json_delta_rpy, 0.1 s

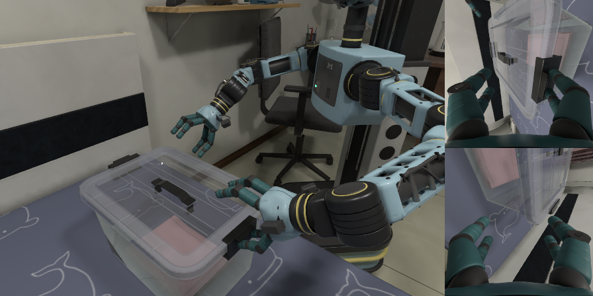R 595 159 435, 68 40 -62, 53 31 79, 92, tips 19 -54 131, 19 54 131, -19 54 131, -19 -55 131. L 486 540 473, 62 -61 -50, -36 35 -87, 89, tips 19 54 131, 19 -51 131, -19 -52 131, -19 53 131. Camera 546 945 833, -6 -88 -47, -100 7 0

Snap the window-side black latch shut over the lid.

{"right": {"grip": 0.83}, "left": {"position": {"x": -0.3, "y": 0.9, "z": -0.6}, "grip": 0.69, "thumb": {"thumb_x": 0.0, "thumb_y": -1.1, "thumb_z": 0.0}, "index": {"index_x": 0.0, "index_y": 1.8, "index_z": 0.1}, "middle": {"middle_x": 0.0, "middle_y": 1.8, "middle_z": 0.1}, "ring": {"ring_x": 0.0, "ring_y": -1.3, "ring_z": -0.5}}}
